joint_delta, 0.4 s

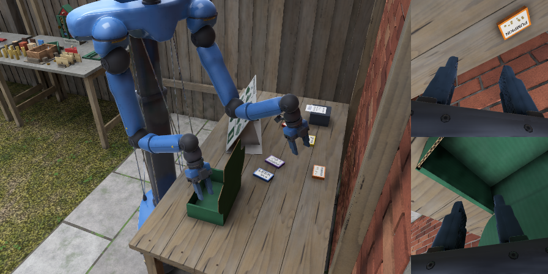R joints -16 3 111 -7 -90 14, 520 -114 124, 42 0 -91, -1 100 0, 39. L joints 7 28 93 -11 -106 -19, 623 322 211, 23 21 -95, 10 97 24, 57. Torso joints 705. Base. Camera 1306 -637 1057, -68 46 -57, 59 81 -4

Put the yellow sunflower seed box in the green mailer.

R499499501500499500500 L615654229586522359515 B500500500
